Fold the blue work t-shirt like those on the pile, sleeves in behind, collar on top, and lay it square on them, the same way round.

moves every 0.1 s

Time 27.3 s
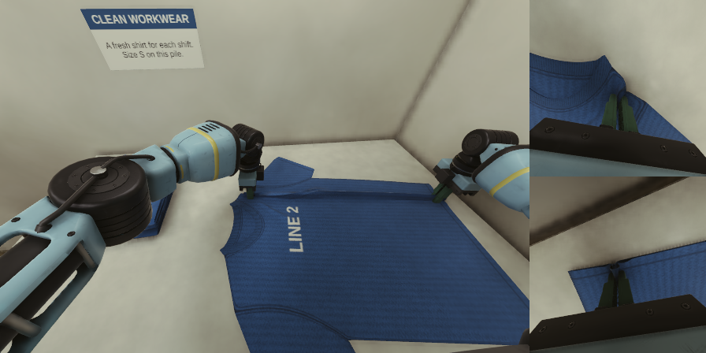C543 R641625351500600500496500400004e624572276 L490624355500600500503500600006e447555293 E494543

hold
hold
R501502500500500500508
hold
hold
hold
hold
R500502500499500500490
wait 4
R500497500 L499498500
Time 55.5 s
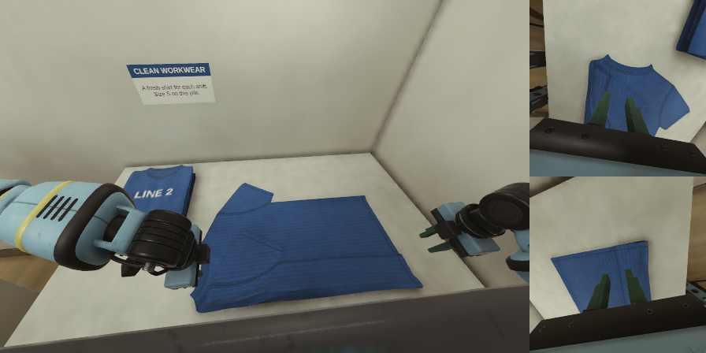C543 R611625313498598519510519402028e635594233 L461625298499598520490480597028e387551286 E494543

hold
R499499504499500499508e506490505 L501498506499500500509
R497497509e510482512 L503496513
R496494516498500500500e513475519 L505494522498500500500
R495492520497500500500e511475526 L507493529497500500500
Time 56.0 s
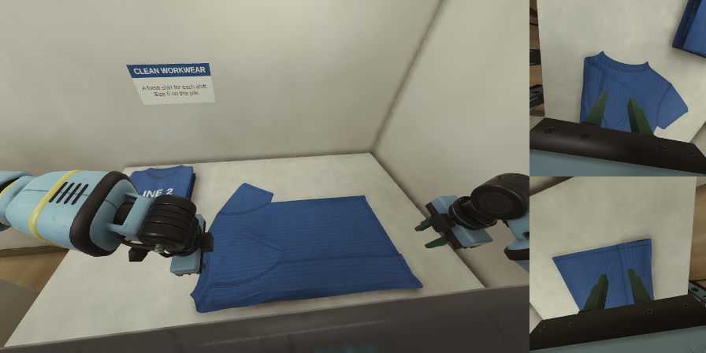C543 R610623318498599517510517402036e638588238 L462623305498598518490482598037e388550288 E494543

R494489525497500500500 L508490536497500499500
R493489527497500500500e503479535 L509490539497500499500
R494489527497500500500e498488534 L509490539497500500500
R494489526497500500500e492498533 L509489539497500500500
R492490527497500500500e488504535 L509489539496500499500
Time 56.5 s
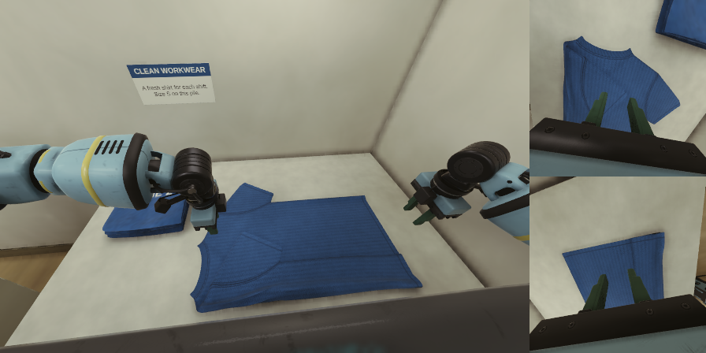C543 R607618332499599510510510401036e638580256 L467617325499599511490489599037e395547293 E494543

R492488528497500500500e487501536 L510488540496500499500
R492488529497499500500e486497536 L509490541497500499500
R492487529497499500500e486492534 L510488542497500499500
R492488528497500499500e485489533 L510488541497500500500
R492489528497500499500e485488533 L510490541497500500500
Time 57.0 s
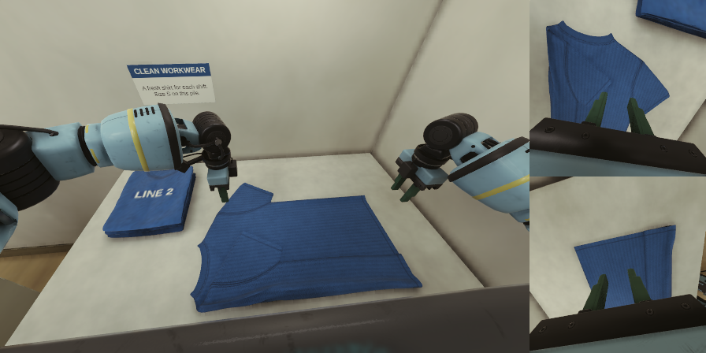C543 R602611348500600504510504401036e631578275 L473611348500600504490496599037e409546299 E494543

R493489527497500500500e486487529 L509490539497500499500
R494491523497500500500e486488525 L507492533497500499500
R496491518e489490519 L505492526
R497494512499500500500e492493512 L504495518500500500500
R498498506e496496507 L502498510
